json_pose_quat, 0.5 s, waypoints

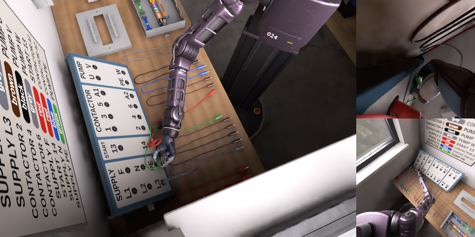R 654 -213 68, 93 -33 13, 36 85 -38, 0, tips 15 35 89, 16 43 90, 5 38 52, -9 36 46, -18 35 42. Base. Camera 760 -110 958, -32 -11 -94, -43 90 4
{"arm": {"position": [0.654, -0.213, 0.068], "rotation": [0.701, -0.018, 0.660, -0.271], "gripper": 0.000, "thumb": [0.015, 0.035, 0.089], "index": [0.016, 0.043, 0.090], "middle": [0.005, 0.038, 0.052], "ring": [-0.009, 0.036, 0.046], "little": [-0.018, 0.035, 0.042]}, "base": [0.000, 0.000, 0.000]}

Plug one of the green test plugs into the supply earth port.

{"arm": {"position": [0.652, -0.203, 0.072], "rotation": [0.709, -0.022, 0.650, -0.272], "thumb": [0.020, 0.060, 0.069], "index": [0.022, 0.020, 0.069], "middle": [0.005, 0.038, 0.053], "ring": [-0.009, 0.037, 0.046], "little": [-0.018, 0.036, 0.042]}, "base": [0.000, 0.000, -0.001]}
